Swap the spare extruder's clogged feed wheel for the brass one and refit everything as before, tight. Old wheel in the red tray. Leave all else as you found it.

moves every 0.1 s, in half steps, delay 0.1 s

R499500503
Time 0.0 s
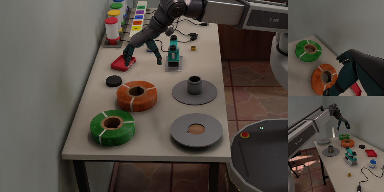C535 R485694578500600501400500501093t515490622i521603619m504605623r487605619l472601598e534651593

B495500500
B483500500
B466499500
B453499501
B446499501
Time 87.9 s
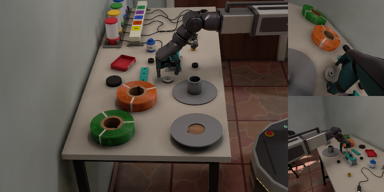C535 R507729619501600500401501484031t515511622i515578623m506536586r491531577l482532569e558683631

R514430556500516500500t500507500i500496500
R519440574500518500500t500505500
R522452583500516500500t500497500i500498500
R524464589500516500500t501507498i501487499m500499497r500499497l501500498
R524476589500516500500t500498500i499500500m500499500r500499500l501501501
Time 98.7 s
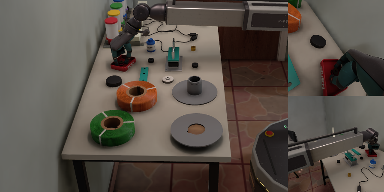C535 R460735652500600500406500466008t515529622i516570623m507533574r492530567l482531559e510686663

R501480502t500495500i499501500m499502505r499501507l500501506
R501468502t500494500i499503500m499502506r499501507
R503462503m499502505r500501507l500502505
R520462508500496500500m500501503l500501502
R541470513500494500500m500501503r500501503l500501505
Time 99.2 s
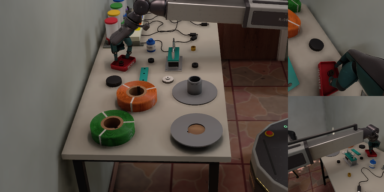C535 R461728653500600500406500465016t515523622i515572623m506535581r491531576l482532566e510680663

R563474521500492500500m500501503
R581480528500490500500m500501503l500500504
R590484531500488500500l500500501
R592488530500488500500m500500502l500500501
R592492530499488498500
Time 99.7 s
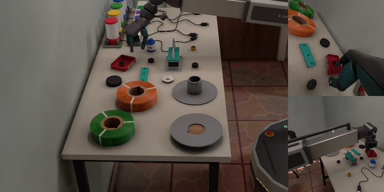C535 R480722659499600500410500457017t515522622i515573623m506536585r491531578l482532570e526675670

R592496530499488498500
R592498530499488498500m500500501
R592498530499488498500
R593500532499488498500
R592502530499488498500
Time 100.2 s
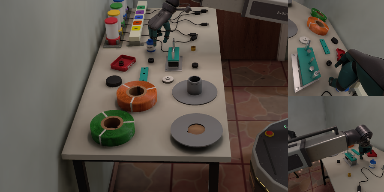C535 R504721667499600500415499448017t515522622i515573623m506536587r491532578l482532570e549675678

R592506530501488497500
R590508531501488497500
R590510531499488498500
R586514530499490498500
R573520524499492498500
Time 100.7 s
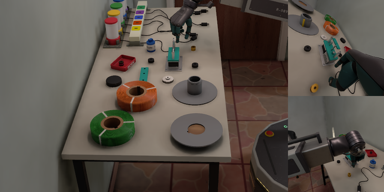C535 R529723675499600500420499439017t515522622i515573623m506536587r491532578l482532570e570676686

R556524518501492497500
R532522512
R511518507
R501512502500498500500
hold
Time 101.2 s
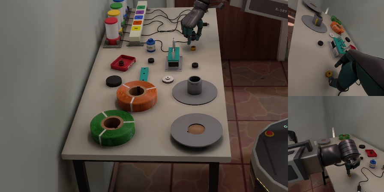C535 R539728678500600500423500436017t515522622i515573623m506536587r491532578l482532570e581681690

hold
hold
R498508501
R500518500
R499528498
R497534499
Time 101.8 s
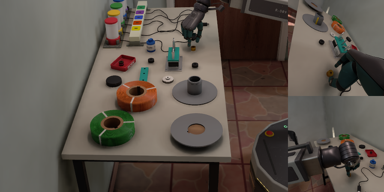C535 R539730678500600500424500435017t515522622i515573623m506536587r491532578l482532570e581683690

R498528501
R498518501t500502500i500493500
R498510501t500505500i501490499
Rt500509500
Rt500510500
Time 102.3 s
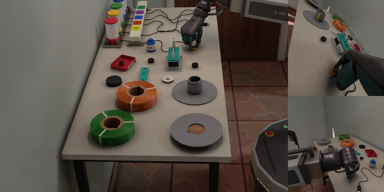C535 R539736678500600500424500435010t515525622i515565623m506536587r491532578l482532570e581687689

R500500500500498500500t500506500i500499500
Rt500500499i499503501
R499502503499502498500t501504498i501496499m500500499r500499499l501500500
Rt501510496i501490498m500498496r500499496l501499496
R498500501t502516495i502485496l502499496
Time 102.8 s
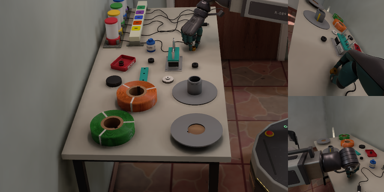C535 R539736678500600500423500436003t515532621i516564622m506536586r491531578l482532570e581687690

Rm500498496r500499496l502499496
Ri502487497m500498496r500499496l502500496
Rm500498496r500499496l501499496
R500492500t501513496i502486497m500499496r500499496l501499496
R500482500500502500500m500499496r500499496l500499496
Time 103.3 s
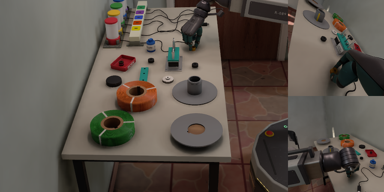C535 R539736678500600500423500436000t515534621i515564622m506533580r492530572l484531562e581687690

R497466499500510500500m500499496r500499496
R493450494500518500500t502514495m500499496r500499496
R486440486500526500500t502515494i502488497m500499496r500500496l500501498
R477440479500532500500
R469444469500534500500m500500497r500500497
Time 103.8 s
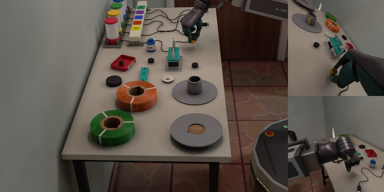C535 R537724676500600500415500448000t515532622i516562622m507531574r492528567l483530558e582679686

R465450462500534500500r500500497
R461456457501534502500
R458462456501534502500m500501498
R455470453498534501500
R454476451498534501500
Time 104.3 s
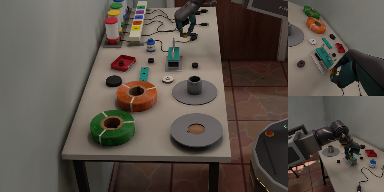C535 R528712665500600500403500477000t515532622i516562622m507532571r492529565l483531557e578669672

R453482449500534500500
R454488451500534500500
R461498459500528500500
R473508472501520502500
R486516484501512502500
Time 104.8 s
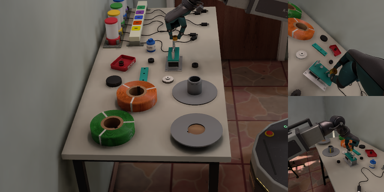C535 R517709653501600500400501505000t515532622i516562622m507533570r492529565l483531557e569665655

R494518496
hold
hold
hold
R499502503t503518493i502486496r500500498
R500506504
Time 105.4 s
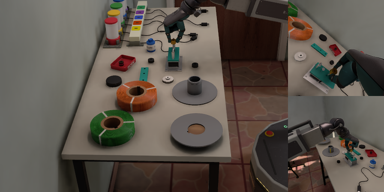C535 R516712652500600500400500508000t515532622i516562622m507533570r492529565l483531557e568668652

R500506504i502485496
R499506503i502484496
R498504501
R498504501
R498504501
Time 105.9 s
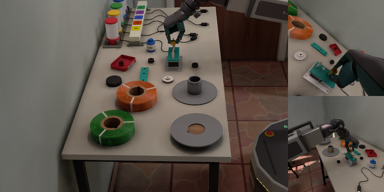C535 R516713652500600500400500508000t516534621i516563622m507533570r492528564l483531557e568669653

R498504501
R498504501
R499504503
R499506503
R498508501
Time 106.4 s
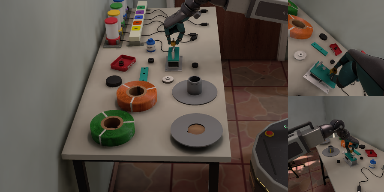C535 R516714652500600500400500508000t516533621i516563622m507533570r492528564l483531557e568669653

R498506501
hold
hold
R498506501t502519493i503482495
R498508501t502520492
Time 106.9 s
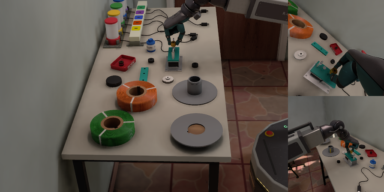C535 R516715652500600500400500508000t516533621i516563622m507533570r492528564l483531557e568670653

R498510501
R498510501i503481494
R498512501
R499510503
R499508503
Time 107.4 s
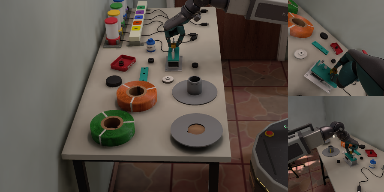C535 R516717652500600500400500508000t515533621i516563622m507533570r492528564l483531557e568672653

hold
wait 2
Rt501510497i501490498r500500499
R498502501499498498500t499500500i500501500r500500501
Rt500499500r499500500
R498502501500502500500r500500499
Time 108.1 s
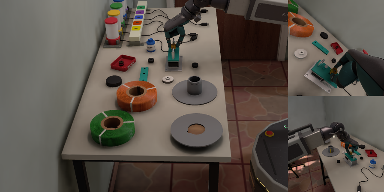C535 R516717652500600500400500508000t515533622i516564622m507533570r492528565l483531557e568672653

R498500501t500499500i500501500r500500499
R498498501
R496492501498500494500t500499500i500501500
R494486502498500488500
R494484502499500485500
